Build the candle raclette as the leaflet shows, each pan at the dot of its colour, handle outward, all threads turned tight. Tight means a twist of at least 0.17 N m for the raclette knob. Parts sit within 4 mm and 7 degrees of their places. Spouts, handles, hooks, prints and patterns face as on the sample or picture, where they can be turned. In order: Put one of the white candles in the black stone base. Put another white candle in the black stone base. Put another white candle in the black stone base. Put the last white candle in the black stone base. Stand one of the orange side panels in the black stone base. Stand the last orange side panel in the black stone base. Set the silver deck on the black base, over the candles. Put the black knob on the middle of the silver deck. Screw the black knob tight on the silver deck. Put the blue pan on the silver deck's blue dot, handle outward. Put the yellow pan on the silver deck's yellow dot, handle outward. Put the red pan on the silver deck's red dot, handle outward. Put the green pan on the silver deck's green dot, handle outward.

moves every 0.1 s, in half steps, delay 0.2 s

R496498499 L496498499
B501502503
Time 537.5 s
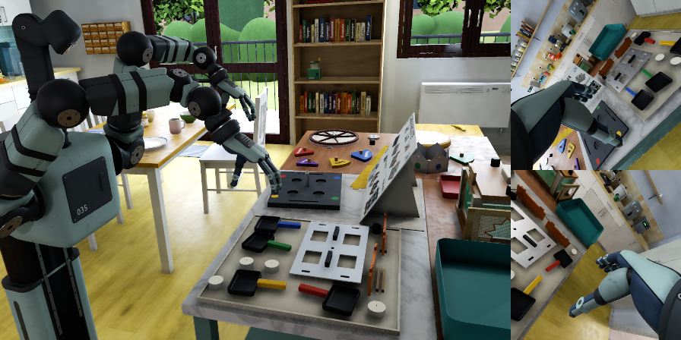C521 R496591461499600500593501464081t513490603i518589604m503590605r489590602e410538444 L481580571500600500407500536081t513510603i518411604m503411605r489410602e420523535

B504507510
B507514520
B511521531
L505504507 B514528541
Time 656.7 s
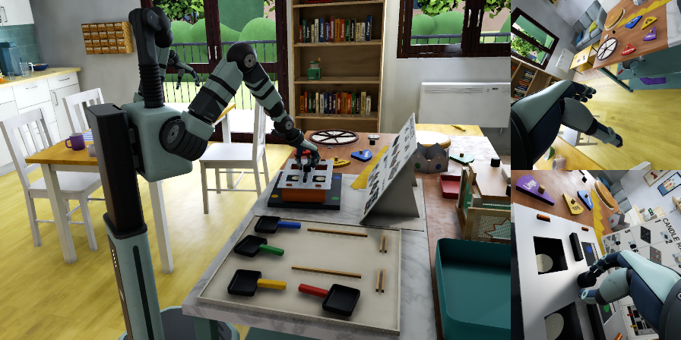C521 R539642619499600499587502549035t512515605i520562605m505563605r492534555e487537578 L420580728500600500414500448081t513510603i518411604m503411605r489410602e411523658

R500498498500396498500
R498498500500396498500
R498498500500398500500
R498500500500400500500
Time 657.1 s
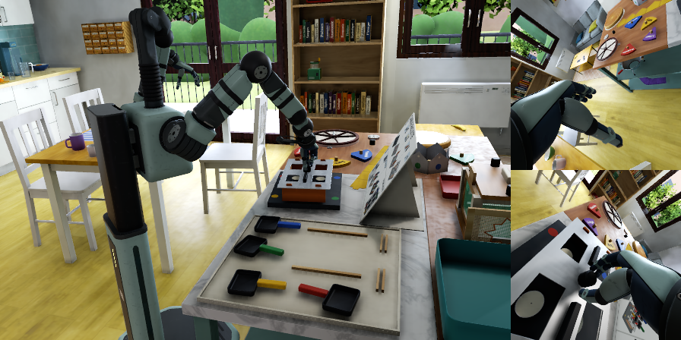C521 R539642619499600500537501593035t513516605i520563605m505563605r492534555e497542562 L420580728500600500414500448081t513510603i518411604m503411605r489410602e411523658

R498500500500404500500
R497500497500418500500
R497498497500436500500
R496498499500456500500m500500501
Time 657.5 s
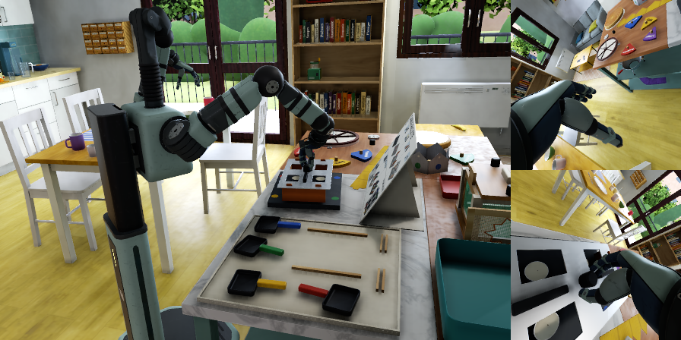C521 R540642619499600499456500590035t513516605i520563605m505563605r492534555e506553564 L420580728500600500414500448081t513510603i518411604m503411605r489410602e411523658

R496498499500472500500
R496498499500486500500
hold
hold
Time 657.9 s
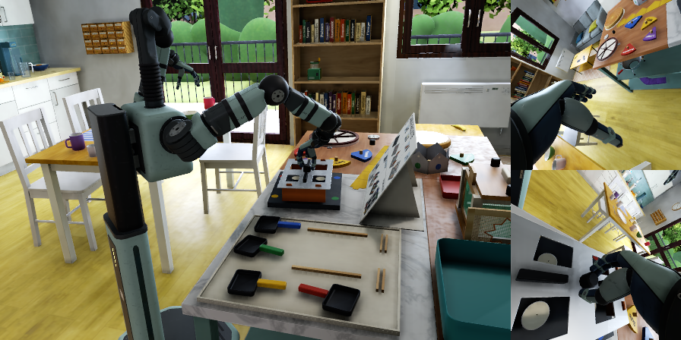C521 R539642619499600500432500573035t513516605i520563605m505563605r492534555e509560567 L420580728500600500414500448081t513510603i518411604m503411605r489410602e411523658

R496500501t500502500i500499501m500497500
R493502503t500506500i500496501m500494500
Ri500495500
Rt500505500i500494500m500494500
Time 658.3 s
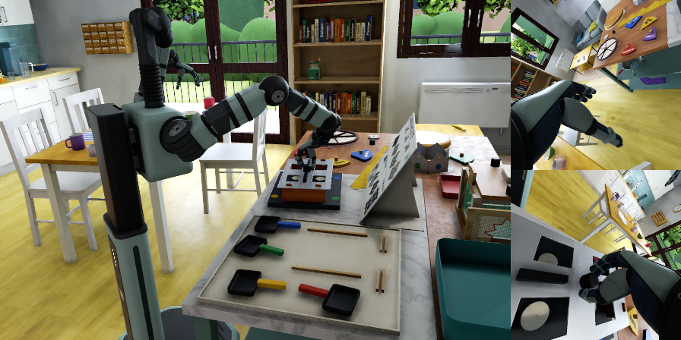C521 R539642619499600500431500572034t513516605i520563605m505562606r492534555e510560567 L420580728500600500414500448081t513510603i518411604m503411605r489410602e411523658

R498498500t500505500i500494500m500499500
Rt500500499i500494500m500500499
Ri500494500
R498500500500502500500t500506499i499497499m500495499
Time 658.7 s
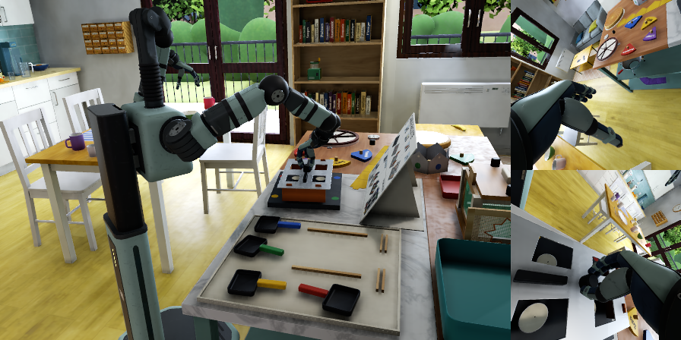C521 R539642620499600499431500572024t513521605i520556606m505558606r492534555e509560567 L420580728500600500414500448081t513510603i518411604m503411605r489410602e411523658

R498500500500520500500t501514497i499494498m500492498r500500498
R498498498500540500500t501516497m500492498
R500498500500566500500t501515496i499494498r500500497
R500500500500588500500
R500498500500598500500r500500498
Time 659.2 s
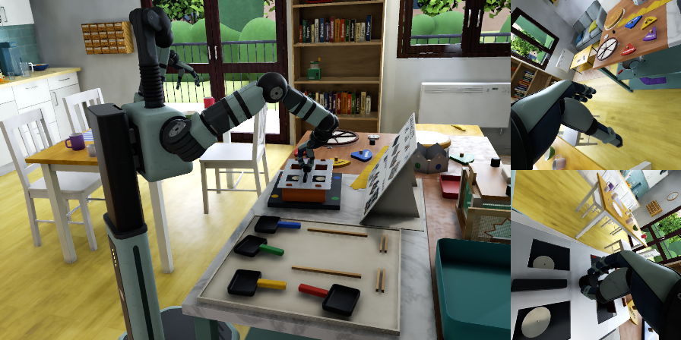C521 R538642620499600499442500582021t513522605i520555606m505557606r492534554e508557566 L420580728500600500414500448081t513510603i518411604m503411605r489410602e411523658

R500498500500600500500i499493498m499492497r500500498e465452484
R502500500500602498500t501516495i498492497m499490496r500500498
R502500498500602498500t502518494i498491497r500500498
R505498497500602500500t502519494i498491497m500490496r500500498
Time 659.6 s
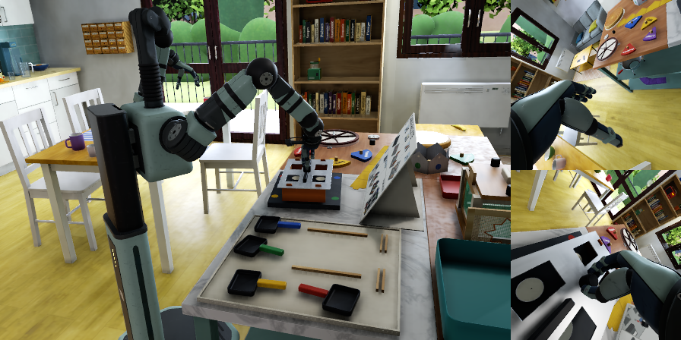C521 R538642620498600499510501600021t513522604i520555605m505557606r492534551e501545562 L420580728500600500414500448081t513510603i518411604m503411605r489410602e411523658

R505498497500602500500r500501498
R505498497498602500500t500518494
R503500495500604500500
R504500493500604498500r500501499
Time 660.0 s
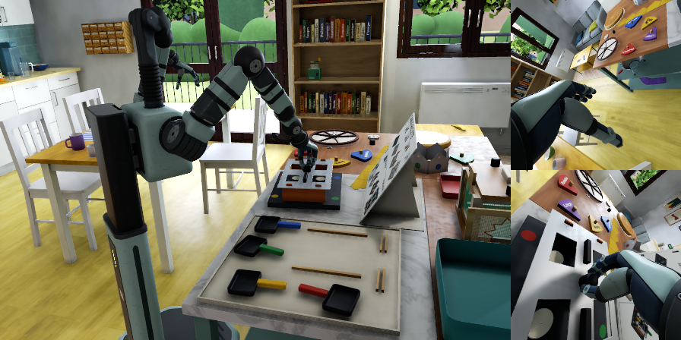C521 R539642620499600500576501565021t514523604i520555605m505556605r492534549e492538570 L420580728500600500414500448081t513510603i518411604m503411605r489410602e411523658

R504498493500604500500
R504498491500602500500
R502498490498598500500
R502498490498584500500
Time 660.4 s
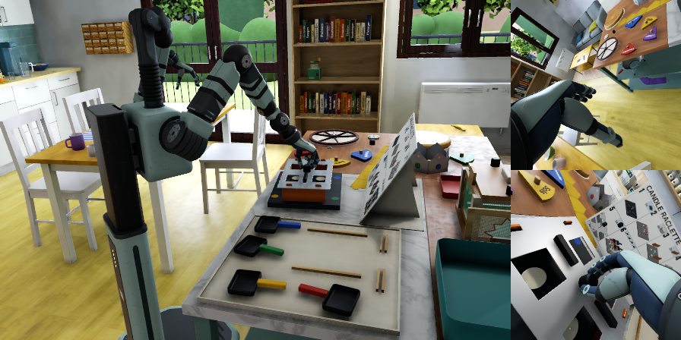C521 R539642620499600500600501494021t514522604i520555605m505556605r492535548e483540590 L419580729500600500414500448081t513510603i518411604m503411605r489410602e411523658

R500498490500568500500
R500498490500548500500
R500498492500530500500
hold
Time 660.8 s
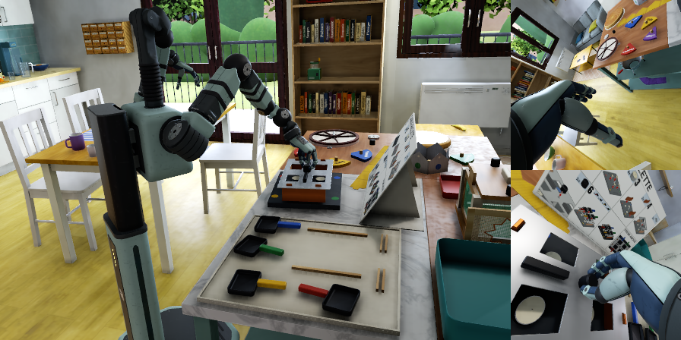C521 R540642620500600499581500441021t514521604i520554605m505555605r492535547e482548600 L420580729500600500414500448081t513510603i518411604m503411605r489410602e411523658

R500498492500504502500t499520494m500492497r500501499
hold
hold
R500498490t499515496i499494499m500494498
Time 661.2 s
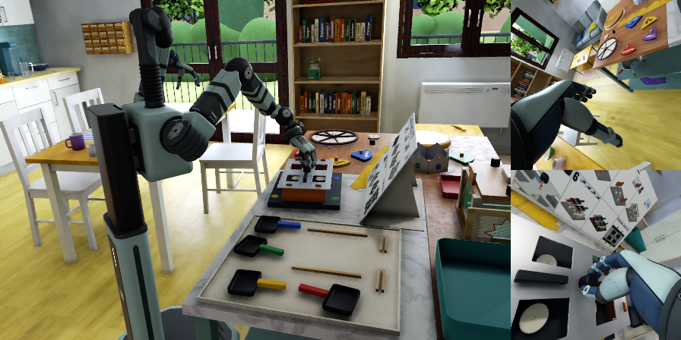C521 R540642620500600500568500427021t514521604i520554605m505555605r492536547e483550602 L420580728500600500414500448081t513510603i518411604m503411605r489410602e411523658

R501496488t500505499i500498499m500498499
Rt500499500i500501500m500501500
hold
Ri500501500m500502500
R499498494502496500500t499501499i500502500m500502500
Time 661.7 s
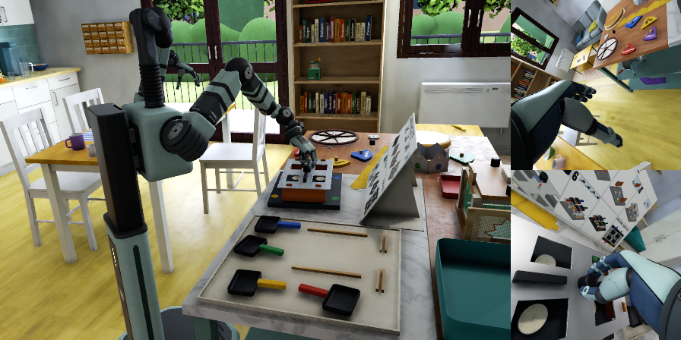C521 R540642619500600499568499427023t514519605i520554605m505555605r492536547e483550602 L420580729500600500414500448081t513510603i518411604m503411605r489410602e411523658

R501500496502480500500t499500499i500504500m500503500
R501500496500460502500t498497499i500507500m500506500r500499503
R501500496500434502500i500506500r500499504
R501498496502412500500t498499500r500499504
